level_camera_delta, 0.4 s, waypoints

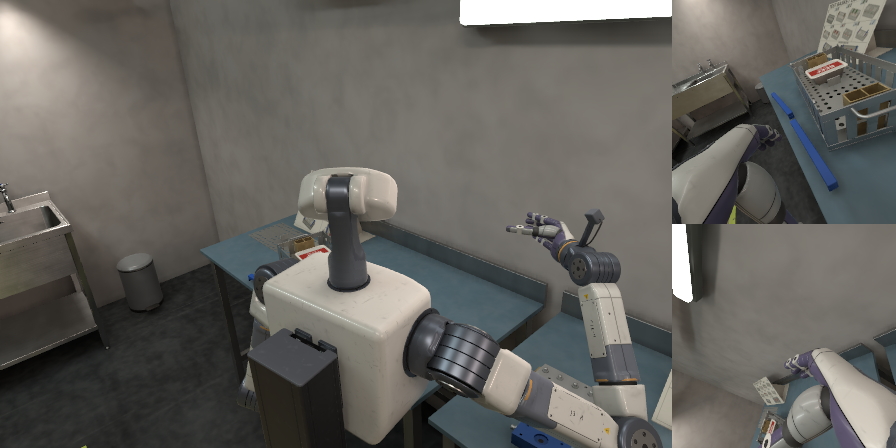R 401 505 1047, -73 -6 68, 67 13 73, 96, tips 15 -12 123, 21 106 124, 4 106 125, -13 107 122, -28 104 102. L -171 871 1331, 16 95 26, 60 12 -79, 96, tips 15 18 120, 22 -111 121, 4 -113 122, -13 -113 118, -28 -109 99. Base. Camera 1013, -4 41 91, 100 9 0

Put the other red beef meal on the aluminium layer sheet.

R500500500500500500500 L632523434508527493500i500500500r500501500l500498499 B500500500
